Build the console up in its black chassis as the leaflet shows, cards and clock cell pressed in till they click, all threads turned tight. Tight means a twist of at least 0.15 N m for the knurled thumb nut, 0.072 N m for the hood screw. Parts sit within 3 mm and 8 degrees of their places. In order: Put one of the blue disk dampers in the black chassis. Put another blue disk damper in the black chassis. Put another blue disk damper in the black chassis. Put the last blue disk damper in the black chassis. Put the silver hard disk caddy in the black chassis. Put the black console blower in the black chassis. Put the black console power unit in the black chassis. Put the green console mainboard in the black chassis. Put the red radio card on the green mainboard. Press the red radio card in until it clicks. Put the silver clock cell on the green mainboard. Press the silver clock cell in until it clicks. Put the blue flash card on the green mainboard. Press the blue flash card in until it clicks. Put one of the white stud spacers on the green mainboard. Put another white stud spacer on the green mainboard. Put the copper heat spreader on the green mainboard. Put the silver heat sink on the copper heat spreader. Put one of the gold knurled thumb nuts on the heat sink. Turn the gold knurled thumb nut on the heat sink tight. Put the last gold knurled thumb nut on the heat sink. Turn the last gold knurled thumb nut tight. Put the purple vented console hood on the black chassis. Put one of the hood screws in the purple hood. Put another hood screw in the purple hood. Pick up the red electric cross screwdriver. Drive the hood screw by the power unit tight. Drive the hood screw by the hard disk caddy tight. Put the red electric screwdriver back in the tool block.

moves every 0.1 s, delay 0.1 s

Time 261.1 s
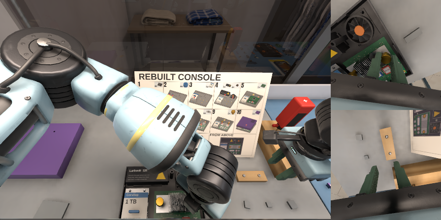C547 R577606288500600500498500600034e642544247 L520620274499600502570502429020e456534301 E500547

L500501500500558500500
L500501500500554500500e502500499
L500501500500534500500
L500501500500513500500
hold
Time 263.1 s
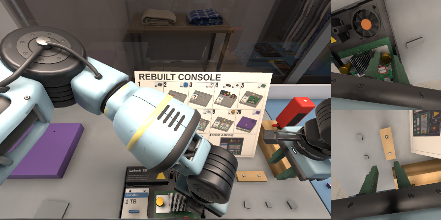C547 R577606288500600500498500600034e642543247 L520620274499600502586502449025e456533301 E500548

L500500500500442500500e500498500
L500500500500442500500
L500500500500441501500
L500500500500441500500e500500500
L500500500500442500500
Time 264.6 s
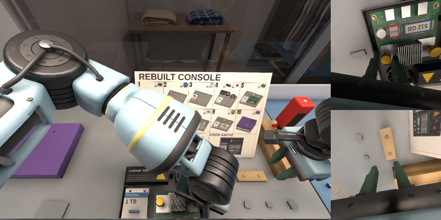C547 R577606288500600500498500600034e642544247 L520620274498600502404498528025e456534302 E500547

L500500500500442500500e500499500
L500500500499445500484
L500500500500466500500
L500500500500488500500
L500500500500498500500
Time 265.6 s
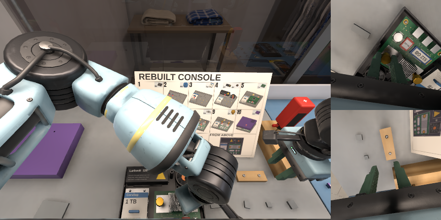C547 R577606288500600500498500600034e642544247 L520620274499600502409500458020e456535302 E500547

L500500500500559500500
L500500500500559500500e500498500
L500500500500559500500
L500500500500559500500e502498499
L500500500500558500500
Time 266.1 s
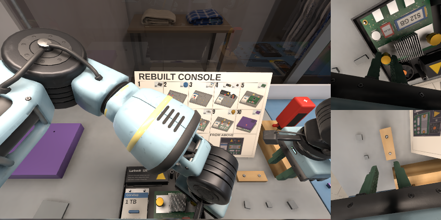C547 R577606288500600500498500600034e642544247 L520620274499600502428498570020e456534301 E500548

L500500500500558500500
L500500500500558500500e500499500
L500500500500559500500
L500500500500559500500
L500500500500558500500e502499499
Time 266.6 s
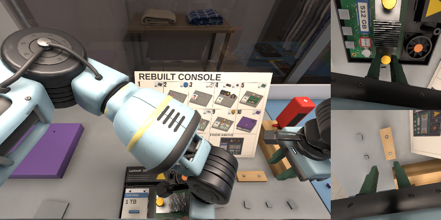C547 R577606288500600500498500600034e642544247 L520620274499600502529498596020e456534301 E500548

L501500500500558500500
L500500500500558500500
L500500500500559500500e500499500
L500500500500559500500
L500500499500559500500e500499500
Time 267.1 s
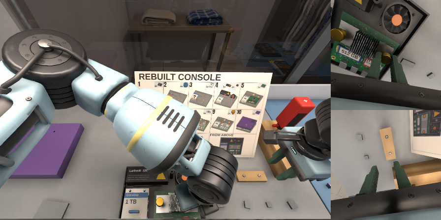C547 R577606288500600500498500600034e642544247 L520620274499600502596501530020e456534301 E500547

L500500500500559500500
L500500499500559500500e502498499
L500500500500559500500
L500499500500559500500
L501500500500560500500e500499500
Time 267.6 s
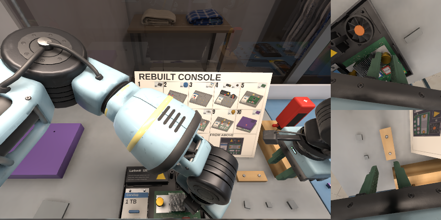C547 R577606288500600500498500600034e642544247 L520620274499600502571502429021e456533301 E500548

L501500500500559500500
L500500500500555500500
L500500500500535500500
L500500500500514500500
hold
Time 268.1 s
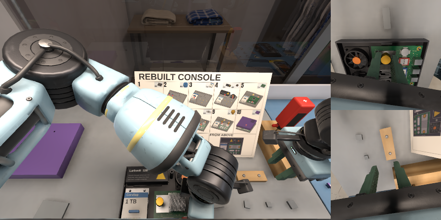C547 R577606288500600500498500600034e642544247 L520620274499600502474502404021e456534301 E500547

hold
L500500500500501500510
L500500500500501500505
L500498500e499495500
L500491500e499491499
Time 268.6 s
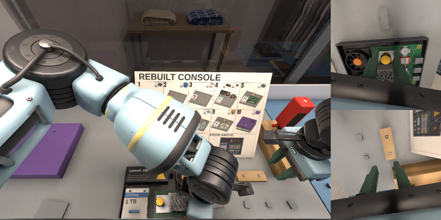C547 R577606288500600500498500600034e642544247 L520620274499600502471502404026e456534301 E500547

L499481500500499500500e496488499
L495465503500495500500e487479499
R500498500 L488451506500488500507e477470498
R499490500 L477443512500477501500e463462496
R496481501500500500505e498491504 L467441518500466501505e453462492
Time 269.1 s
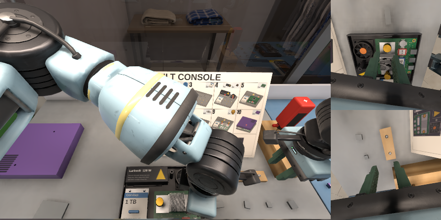C547 R577605288500600500498500600034e642543247 L518605275499600502479502402032e450524301 E500547

R485465507e492483518 L461440521500460501500e447463488
R473451512500500499512e484477534 L458442522500458501506e445466483
R460444518e473469549 L458447523500457501500e448469479
R450443521499500499507e462464555 L458454522500457501505e453474476
R446448523499500498500e454463554 L458469522500457502500e458481477
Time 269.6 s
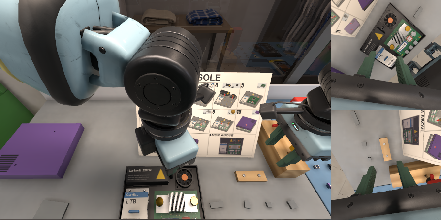C547 R566585293501600501498499600046e636534260 L497574286498600502548503412043e423505293 E500547

R445457523500500498507e450467547 L458485523500458502506e462490480
R445473523e449475541 L458495523501458501500e464497482
R445488523500500499507e449483536 L458499523502458501505e467499482
R446497523e447489532 L459500522501458502500e470499482
R446500523500501499507 L459500522501458502506e473501483
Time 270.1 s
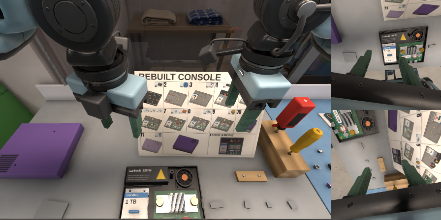C547 R537566305504600500498500600067e609518285 L475565297496600501596504474059e402500282 E500547

R446500523 L459499522502458501500e474501482
R446501524501500499507 L459500522502458501506e474507485
R447501524501500499500 L459500522502458501500e476512488
R449502523501500499504 L459501522502458502505e476516490
R458501519 L459500523503458502500
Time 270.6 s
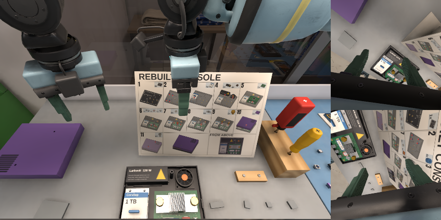C547 R507566318506600499499501600081e578515297 L452565309494600500586505551071e387503274 E500547

R470502514 L459500522503458501506
R485507508 L460500522503458501500
R496511503500500500500 L461500521502460502503
R500508501 L467500518502466501500e489512495
L475501514502474501500e490515498
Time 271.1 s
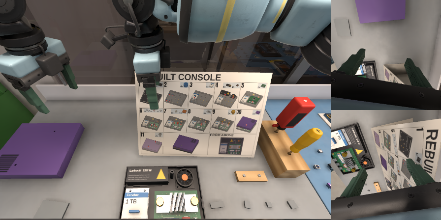C547 R493568324507600499499501600085e563517299 L430565321492600500525502597085e378509268 E500547

L486506507501486501500e494511500
L495509502e498505501
L501507500e500500500
L501503501501500500500
hold
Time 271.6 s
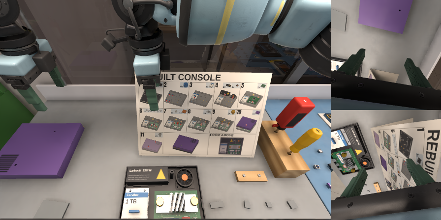C547 R493569324507600499499501600085e562517299 L423568324491600499501501600085e375514268 E500547

L500500500500500500500
hold
L500500500 B500502500
B500505500
B499510500
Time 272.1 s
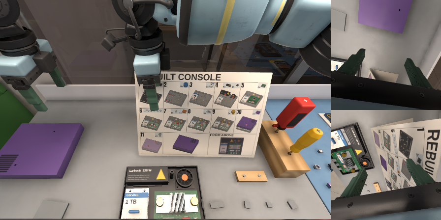C547 R493569324507600499499501600085e562517299 L423568324491600500501500600085e375513268 E500547

B498514500
B498518500
B498522500
B498526500
B497528500
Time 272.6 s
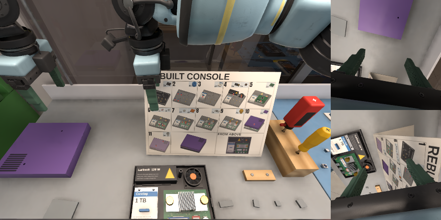C547 R493569324507600499499501600085e562517300 L423568325491600500501500600085e375513268 E500547

B497531500
B496533500
B496535500
B496537500
B497538500
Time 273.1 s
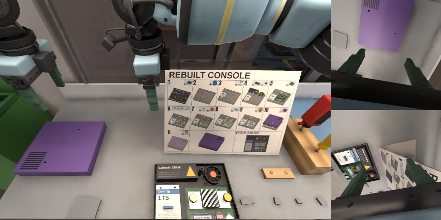C547 R493569324507600499499501600085e560517299 L423568324491600500501500600085e373513267 E500547

B496538500
B496538500
B496538500
B496537500
B496535500
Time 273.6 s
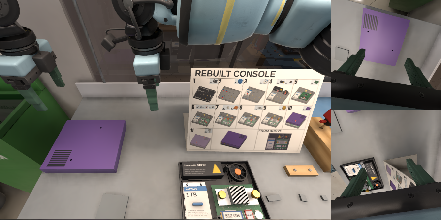C547 R493569324507600499499501600085e562517299 L423568325491600500501500600085e375513268 E500547

B497533500
B497532500
B497529500
B497526500
B498523500
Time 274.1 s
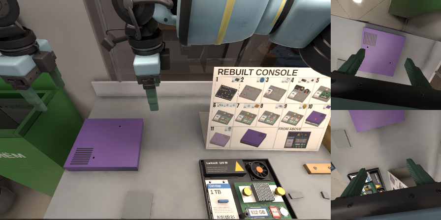C547 R493569324507600499499501600085e563517299 L423568324491600500501500600085e376513268 E500548

B498519500
B499515500
B499511500
B499507500
hold
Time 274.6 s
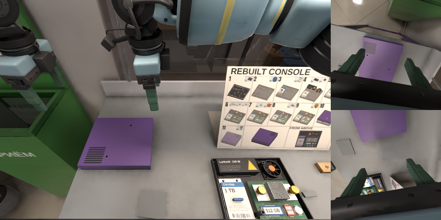C547 R493569324507600499499501600085e563517299 L423568325491600500501500600085e376513268 E500547

hold
hold
hold
hold
hold
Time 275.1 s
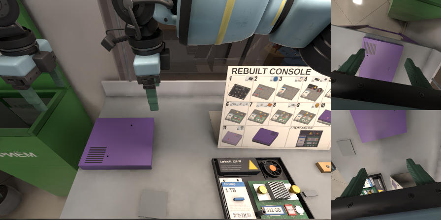C547 R493569324507600499499501600085e562517299 L423568324491600500501500600085e375513268 E500548

hold
hold
R500510500 L500510500
R500522500 L500522500
R500540500 L500540500
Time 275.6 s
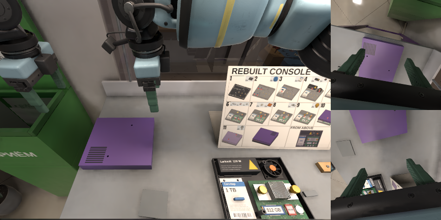C547 R493572324507600499499501600085e563518300 L423571325491600500501500600085e375514268 E500547

R500553501 L500553500e498517507
R500561500 L500561500e499520509
R500562500 L500562500e500521510
R500562499e500520503 L500562499e502523511
R499557499e496529503 L500557499e502527509
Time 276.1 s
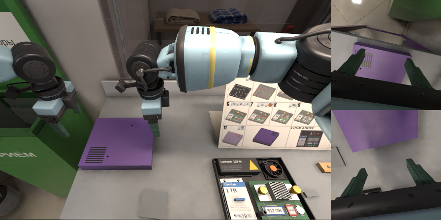C547 R493601323507600499499501600085e563532303 L423601324491600500501500600085e375523272 E500547

R499542500e497528501 L500543499e500526507
R500531499 L500529500e500518504
R500514500 L500514500e500509502
R500505499
R500500500
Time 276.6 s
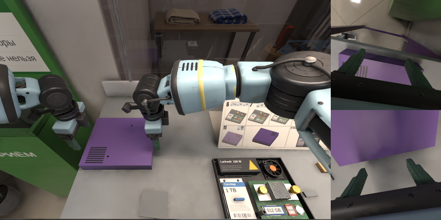C547 R493619323507600499499501600085e561543304 L423618324491600500501500600085e375534276 E500547

hold
R500501500 L500501501
R500506500 L500507501
R499512500 L500512500
R499517501 L501518500
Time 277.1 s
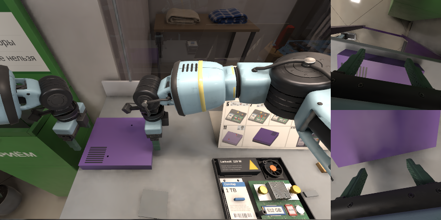C547 R493620323507600499499501600085e561544304 L423620325491600500501500600085e375535276 E500547

R498519501 L502519501
R497515500 L503515501
R495508500 L505507500
R494503500501501500500 L506503499
R494500500 L506501500
